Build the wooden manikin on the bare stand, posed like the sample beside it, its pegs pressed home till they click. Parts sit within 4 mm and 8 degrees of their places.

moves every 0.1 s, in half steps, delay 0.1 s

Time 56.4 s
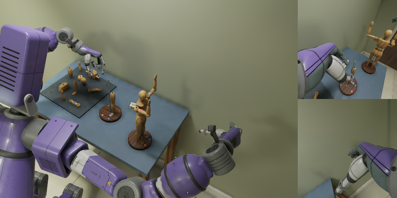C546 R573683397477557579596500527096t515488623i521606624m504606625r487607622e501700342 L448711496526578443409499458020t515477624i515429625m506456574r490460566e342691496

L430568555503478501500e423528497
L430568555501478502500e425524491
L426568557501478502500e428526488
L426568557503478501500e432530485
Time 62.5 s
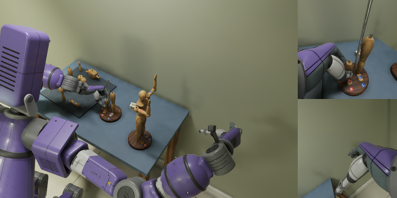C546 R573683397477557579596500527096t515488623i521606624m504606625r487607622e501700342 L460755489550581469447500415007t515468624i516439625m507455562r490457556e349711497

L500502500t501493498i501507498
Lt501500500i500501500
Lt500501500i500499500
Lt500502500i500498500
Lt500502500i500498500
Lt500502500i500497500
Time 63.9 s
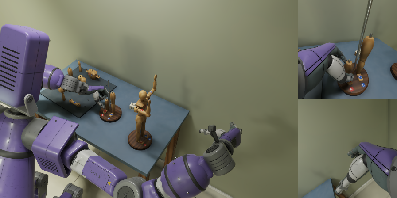C546 R573683397477557579596500527096t515488623i521606624m504606625r487607622e501700342 L460756489550581469447500415019t515477624i515429625m507456572r490460565e349711497

L500456500
L500438500m500500501e501456502
L497440497499500498500e496456501
L492456488497500497500
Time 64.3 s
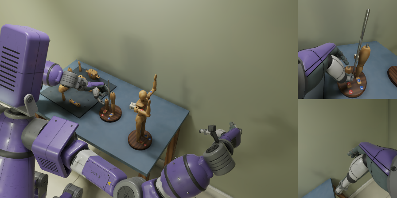C546 R573683397477557579596500527096t515488623i521606624m504606625r487607622e501700342 L460745489550581469447500415019t515477624i516429625m506456574r490460566e348704498

L485476482494500494500
L482494479495500491500
L485506480496500493500
L492510490
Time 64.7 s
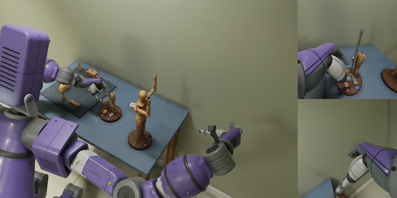C546 R573683397477557579596500527096t515488623i521606624m504606625r487607622e501700342 L458741485554578467447500415019t515477624i516429625m506456574r490460566e345704498

L499510498
L501512502
L498514501
L498516501i499500500
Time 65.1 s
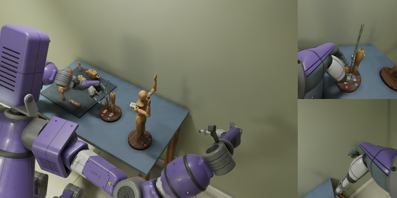C546 R573683397477557579596500527096t515488623i521606624m504606625r487607622e501700342 L457743484555577466447500415019t515477624i516429625m506456574r490460566e344707497

L498520501
L498524501i498500500
L496526499
hold
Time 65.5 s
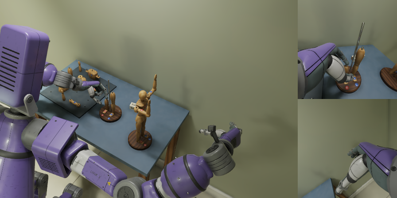C546 R573683397477557579596500527096t515488623i521606624m504606625r487607622e501700342 L457743484556576467447502415019t515477624i517430625m506456574r490460566e343708497

hold
L498504501i497500500
L494486502t500502500i496498500e498474501
L483484518497498505500
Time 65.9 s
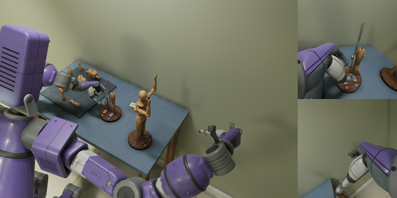C546 R573683397477557579596500527096t515488623i521606624m504606625r487607622e501700342 L457743484555576466447501415020t515477624i516428626m506456574r490460566e343707497

L465488539
L446498560501496502500i501500500
L436498572501496502500e427486491
L426500582501496502500e422482486
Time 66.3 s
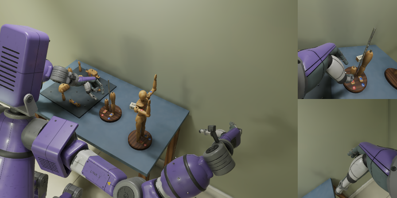C546 R573683397477557579596500527096t515488623i521606624m504606625r487607622e500700342 L450741491555577467448500414022t515478624i514427625m506456574r490460566e336705497

L428500581501496502500
L428498581501496502500
L430500579501496504500
L426500582501496504500
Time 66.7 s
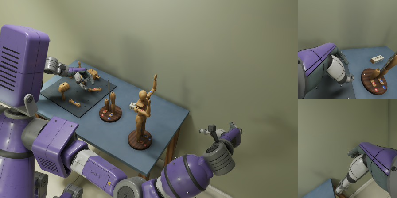C546 R573683397477557579596500527096t515488623i521606624m504606625r487607622e501700342 L432741511555578469451500413022t515478624i515427625m506456574r490460566e318702492

L428500579501496502500e456494481
L428498581501496502500
L427498584503494501500
L430502579501496504500
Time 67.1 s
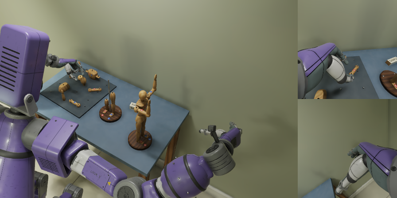C546 R573683397477557579596500527096t515488623i521606624m504606625r487607622e500700342 L417741528554579471454499411022t515478624i515427625m506456574r490460566e310702488

L428500579501496504500
L428500581501496502500
L430502579503496501500e495506497
L434506573503496501500
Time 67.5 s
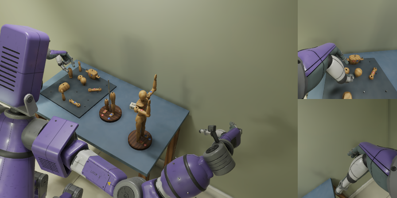C546 R573683397477557579596500527096t515488623i521606624m504606625r487607622e500700342 L403741543554580473457499410022t515478624i515427625m506456574r490460566e307704487

L440512567503496501500
L460538545501498502500
L477562527501498502500
L491566511
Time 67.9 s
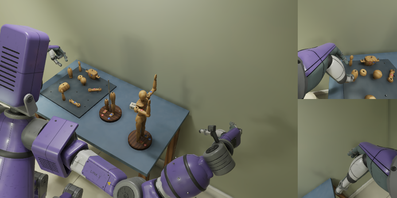C546 R573683397477557579596500527096t515488623i521606624m504606625r487607622e500700342 L390746557554580475459500409022t515478624i515427625m506456574r490460566e308709487

L497556503
L500532500
hold
hold
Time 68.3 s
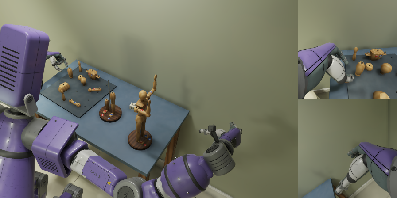C546 R573683397477557579596500527096t515488623i521606624m504606625r487607622e500700342 L389756558554581476459500409022t515478624i515427625m506456574r490460566e309712487

hold
L513506494
L523512488e506494504
L533518485
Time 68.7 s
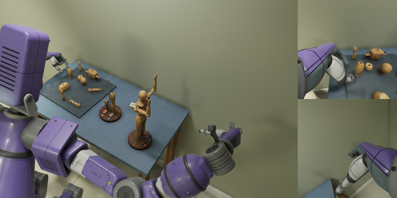C546 R573683397477557579596500527096t515488623i521606624m504606625r487607622e500700342 L391757557554581476459500409022t515478624i515427625m506456574r490460566e309712488

L533516485t500498500i500503500
L533518485t500496500i500505500
L527516487
L515510493t500497500i500505500
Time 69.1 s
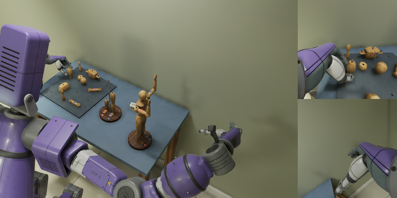C546 R573683397477557579596500527096t515488623i521606624m504606625r487607622e501700342 L398761554554581476459500409017t515475624i515431625m506456574r490460566e312713489

Lt500497500i500505500
L500500500i500505500
Lt500497500i500505500
Lt500497500i500505500
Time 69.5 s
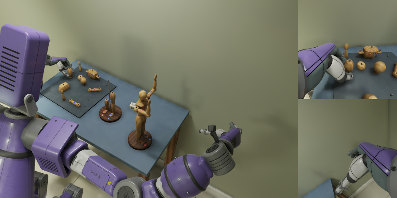C546 R573683397477557579596500527096t515488623i521606624m504606625r487607622e501700342 L399761553554581476459500409012t515473624i515436626m506456574r490460566e312713489

Li500504499
Lt500492498i501509497m500500498r500500498
Lt501487496i502513495m500500497r500500497
L500496500t501486496m500500497
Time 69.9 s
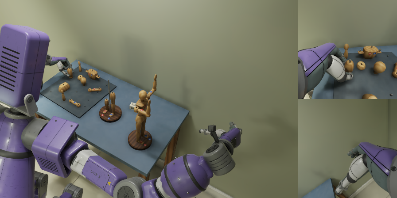C546 R573683397477557579596500527096t515488623i521606624m504606625r487607622e501700342 L399761553554581476459500409011t515473624i515438625m506456573r490460565e312713489

L500480500t501485496i502513496m500500497r500500497
L503464497m500500497r500500497
L516460484501498502500m500500497
L531464466i502514496m500500497r500500497
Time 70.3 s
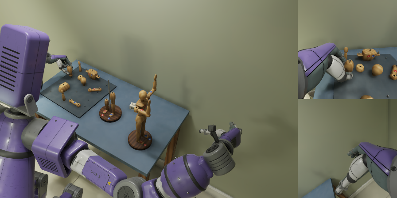C546 R573683397477557579596500527096t515488623i521606624m504606625r487607622e501700342 L399756553554581476460500409010t515472624i515438625m506456569r490460561e311711489

L548460448e498464501
L560454435500498500500m500500497r500499497e506460504
L567450429e510464505
L568452426500498500500m500500497r500499498e517468507
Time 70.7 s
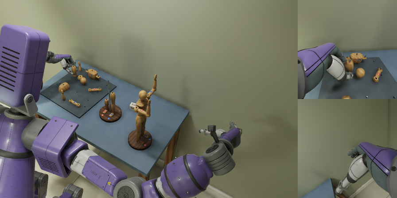C546 R573683397477557579596500527096t515488623i521606624m504606625r487607622e501700342 L412746539554581477461500408010t515472624i515438625m506456566r490459557e312702490

L568456426e524470509
L569460424497496499500e534474512
L569466424m500499498r500499499e541480514
L572470421500498500500e549478515
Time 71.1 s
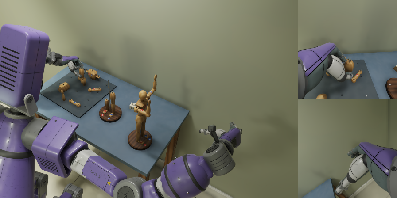C546 R573683397477557579596500527096t515488623i521606624m504606625r487607622e500700342 L427737524554581478463500407010t515472624i515438625m506455563r490458556e318697492

L573480423500498500500
L576484419499496498500
L572494421
L572498421500498500500e580490511
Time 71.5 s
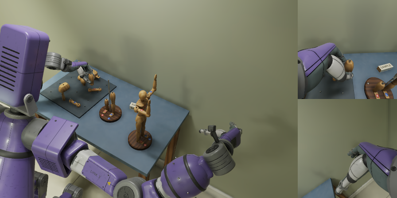C546 R573683397477557579596500527096t515488623i521606624m504606625r487607622e500700342 L443734507555581479465500406010t515472624i515438625m506455562r490457556e332695496

L572500421500496500500e585486507
L570500421
L559500436500498500500
L543500454
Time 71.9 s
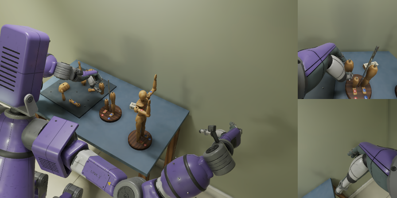C546 R573683397478557579596500527096t515488623i521606624m504606625r487607622e501700342 L456734493555581480467500406010t515472624i515438625m506455562r490457556e345693497

L520502478
hold
hold
hold
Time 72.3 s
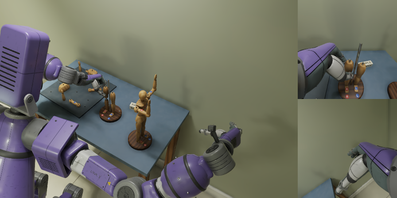C546 R573683397477557579596500527096t515488623i521606624m504606625r487607622e501700342 L460734489555581481467500406010t515472624i515438625m506455562r490457556e353693496

L501500502496498499500
L501502502494498500500
L501508502
L501512502
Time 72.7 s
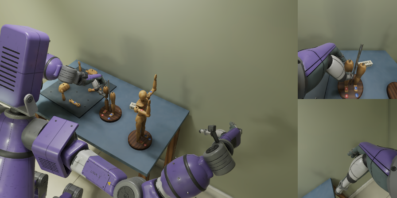C546 R573683397477557579596500527096t515488623i521606624m504606625r487607622e501700342 L460735489555581479468497405010t515472624i515438625m506455562r490457556e353694497

L500512500
L500512500
L500514500e502500499
L500512500
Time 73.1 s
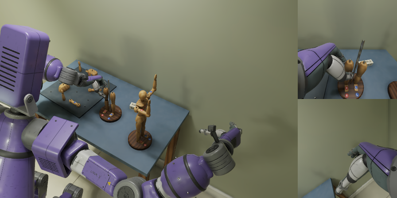C546 R573683397477557579596500527096t515488623i521606624m504606625r487607622e501700342 L460737489555581479468497405010t515472624i515438625m506455562r490457556e353696497

L500506500
hold
hold
Lt501489497i502510497
Lt500496499i500504499
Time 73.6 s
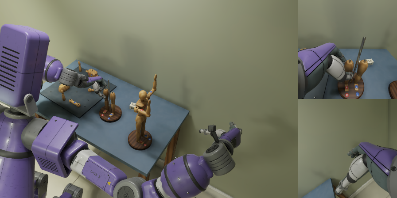C546 R573683397477557579596500527096t515488623i521606624m504606625r487607622e500700342 L460739489555581479468497405011t515472624i515438625m506455562r490457556e353696497

Lt500501500i500499500
Lt500501500i500499500
Lt500502500i500498500
Lt500502500i500498500
Lt500506500i500493500m500500502r500501502
Li500492500m500503504r500501505
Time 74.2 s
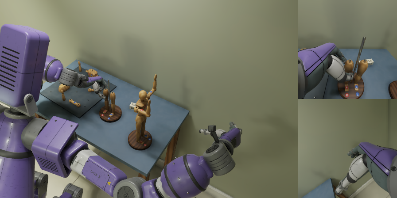C546 R573683397477557579596500527096t515488623i521606624m504606625r487607622e500700342 L460739489555581479468497405015t515475624i515435626m506455562r490457556e353695497

Lt500503500m500501506r500502506
Lm500500506r500502506
Lm500500506r500501505
Lm500500506r500500504
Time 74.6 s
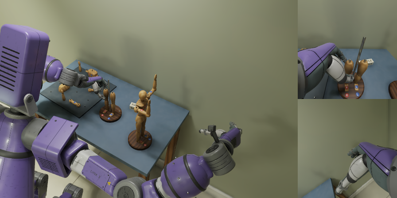C546 R573683397477557579596500527096t515488623i521606624m504606625r487607622e500700342 L460739489555581479468497405022t515479624i515427626m506456569r490460563e353696497

L500496500m500500502
L497476499500504500500m500500502
L494450496499508498500
L493428492499514496500
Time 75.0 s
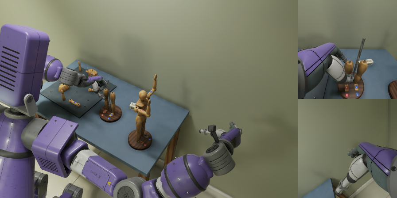C546 R573683397477557579596500527096t515488623i521606624m504606625r487607622e500700342 L460737489555581478467497406022t515479624i515427626m506456573r490460566e353694497

L492422488501518496500e473462496
L489444487500522494500e469472496
L487472487498526494500e466498501
L488498489498524494500e472516503
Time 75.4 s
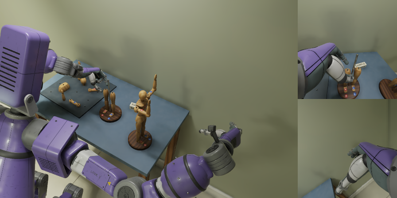C546 R573683397477557579596500527096t515488623i521606624m504606625r487607622e501700342 L459723486555579472455499411022t515479624i515427626m506457574r490460566e347688496

L492516490498520494500e480524505
L496514493e488514502
L497514499
L498510501
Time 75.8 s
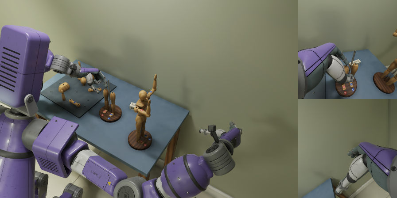C546 R573683397477557579596500527096t515488623i521606624m504606625r487607622e501700342 L457724484553576463443500418022t515479624i515427626m506457574r490460566e343691496

L498514501
L499514503
L498518501
L500524500
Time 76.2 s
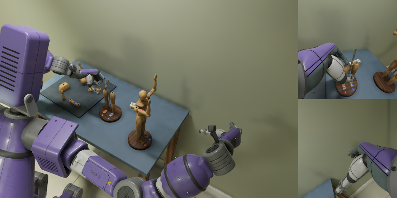C546 R573683397477557579596500527096t515488623i521606624m504606625r487607622e501700342 L456725484554576464443501418022t515479624i516428626m506457574r490460566e342693497

L500526500i498499500
L500526500
L499524498497500505500
Li497499500
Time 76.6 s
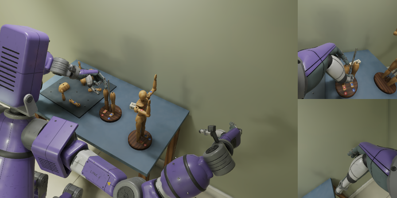C546 R573683397477557579596500527096t515488623i521606624m504606625r487607622e501700342 L456726485555576464443502418021t515479624i517429625m506457574r490460566e342694497

hold
L500520500i496499500
L499502498
L496484501t500504500i494494501
L482474508497490505500i495494500e490472495
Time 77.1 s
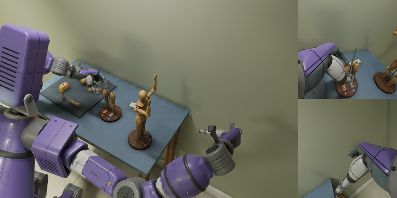C546 R573683397477557579596500527096t515488623i521606624m504606625r487607622e501700342 L456726484554576464443502418022t515479624i516427625m506457574r490460566e342694497

L465466516497480505500i498496500e477468493
L447464524498472507500i501500499e465464489
L435456533499466509500i502501500e459456484
L429456534499462511500i502501500
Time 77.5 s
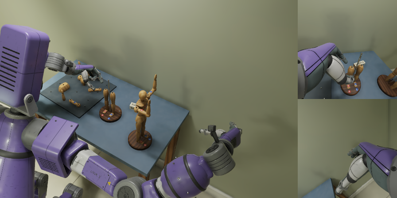C546 R573683397477557579596500527096t515488623i521606624m504606625r487607622e501700342 L450719488555577470454498411028t515483624i513422625m506457574r490460566e337688495

L431458534501462510500
L431462534501462508500
L431470534499462509500
L431486534499462509500
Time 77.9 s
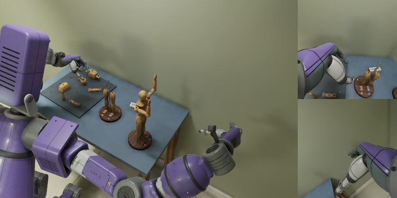C546 R573683397477557579596500527096t515488623i521606624m504606625r487607622e501700342 L433710496557581487484496401028t515483624i515423625m506457574r490460566e326679491

L430502536499462511500e472500493
L430524536501462510500e476514498
L434544535501462508500e478518499
L438564534501464508500e479524501
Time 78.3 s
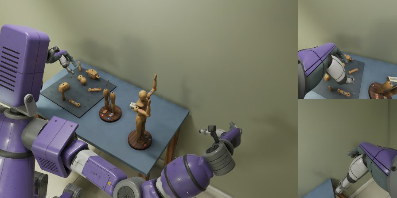C546 R573683397477557579596500527096t515488623i521606624m504606625r487607622e500700342 L417712504553585503512496401028t515483624i515423625m506457574r490460566e320680489

L441582531499466509500e482528502
L443592530499468509500
L446592529501468508500
L446594527500468506500
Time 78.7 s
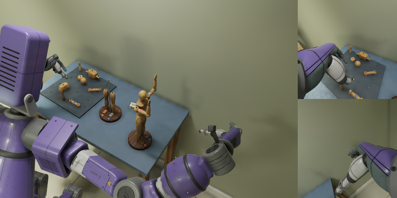C546 R573683397477557579596500527096t515488623i521606624m504606625r487607622e501700342 L404729511546588514536496407028t515483624i515423625m506457574r490460566e317688490

L446596527500470506500e489542504
L446592529500470506500e492538503
L448590528501470508500e499540504
L457576523500474506500e501536504
